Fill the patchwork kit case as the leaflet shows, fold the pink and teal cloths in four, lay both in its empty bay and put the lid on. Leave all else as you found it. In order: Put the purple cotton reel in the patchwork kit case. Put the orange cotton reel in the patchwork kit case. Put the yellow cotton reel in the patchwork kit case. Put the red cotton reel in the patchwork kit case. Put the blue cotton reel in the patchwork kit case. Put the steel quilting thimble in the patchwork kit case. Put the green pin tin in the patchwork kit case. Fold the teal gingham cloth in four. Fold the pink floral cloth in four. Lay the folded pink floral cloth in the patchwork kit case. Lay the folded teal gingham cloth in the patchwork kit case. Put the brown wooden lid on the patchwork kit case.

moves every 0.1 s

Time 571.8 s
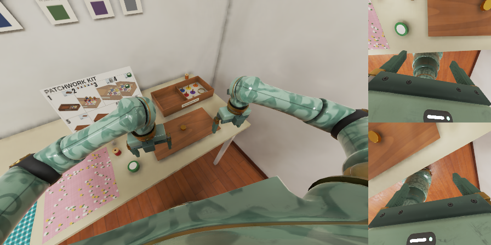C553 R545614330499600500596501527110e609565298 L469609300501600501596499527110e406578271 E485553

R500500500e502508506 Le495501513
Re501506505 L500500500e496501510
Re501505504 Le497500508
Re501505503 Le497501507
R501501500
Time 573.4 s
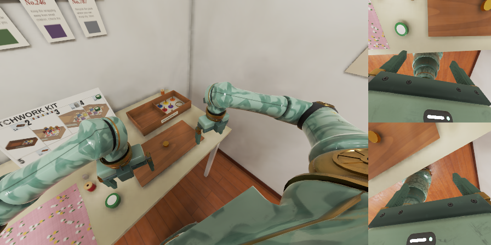C545 R520610335499600500586501551110e591564323 L454605286501600500586499551110e396574248 E470544

E435464
hold
hold
hold
hold
hold
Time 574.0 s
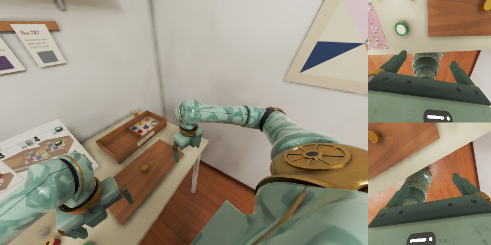C539 R501612336499600499576501565110e573566336 L445607277501600501576499565110e395576229 E460539

hold
R500501504501501500460
R501503511501502500460
R501507521501504501461
R502510531502505501500
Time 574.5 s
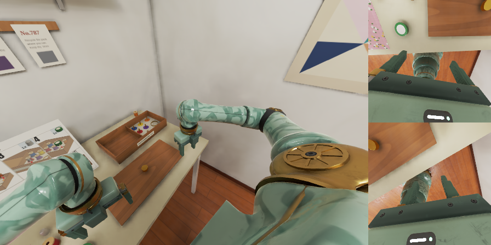C539 R501614342499600501579501562056e574567336 L445607277501600501576499565110e395576229 E460539

R503513540503507501500
R503514546504508502500
R503515549505508502500
R503515549505508502500
R503515549504508502500
